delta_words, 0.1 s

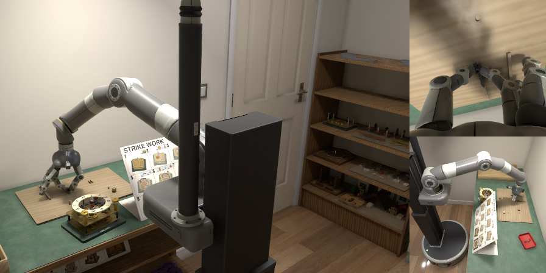R -577 798 1490, -6 100 -1, -94 -6 -34, 10, tips 0 -18 176, 30 101 174, 0 15 178, -30 102 174. Base. Camera 842, 1 35 94, 100 -3 0

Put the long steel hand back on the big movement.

R right 1 up 27 near 1 close 10t500506498i500498501m500489496r500498501 B500500500
